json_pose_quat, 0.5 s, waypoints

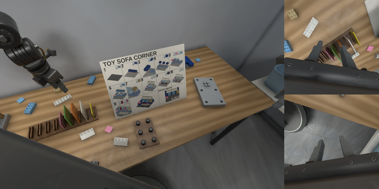R 549 -359 241, 0 0 -100, 93 -36 0, 42. L 395 504 172, 13 -3 -99, -13 -99 1, 48. Base. Head 18 52. Camera 122 23 645, 59 19 -79, 31 -95 0
{"right": {"position": [0.549, -0.359, 0.241], "rotation": [0.002, -0.824, -0.567, 0.000], "gripper": 0.042}, "left": {"position": [0.395, 0.504, 0.172], "rotation": [0.010, 0.996, -0.062, 0.064], "gripper": 0.048}, "base": [0.000, 0.000, 0.000], "head": [0.313, 0.907]}

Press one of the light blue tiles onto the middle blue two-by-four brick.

{"left": {"position": [0.364, 0.702, 0.113], "rotation": [0.007, 0.993, -0.076, 0.094]}}
